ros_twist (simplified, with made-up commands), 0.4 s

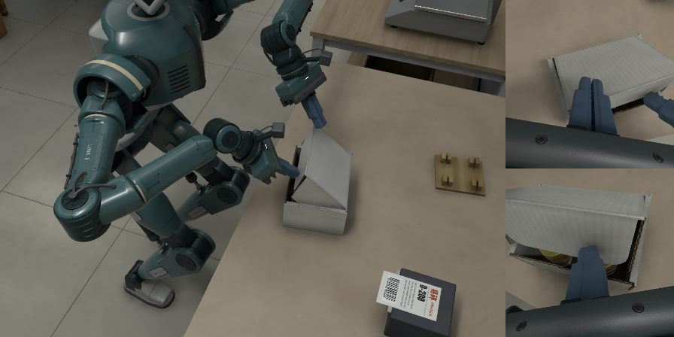R 466 -177 133, 61 43 -67, 58 -81 1, 0. L 487 -69 200, 58 -17 -80, -30 -95 -1, 1. Base. Camera 688 -973 1001, -26 64 -72, 92 38 1

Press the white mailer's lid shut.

right_twist: {linear: {x: -0.002, y: -0.003, z: -0.022}, angular: {x: 0.00, y: 0.00, z: 0.00}}
right_gripper: {position: 0.000}
left_twist: {linear: {x: 0.006, y: -0.021, z: -0.062}, angular: {x: 0.01, y: 0.07, z: -0.08}}
left_gripper: {position: 0.005}
cmd_vel: {linear: {x: 0.000, y: 0.000}, angular: {z: 0.000}}
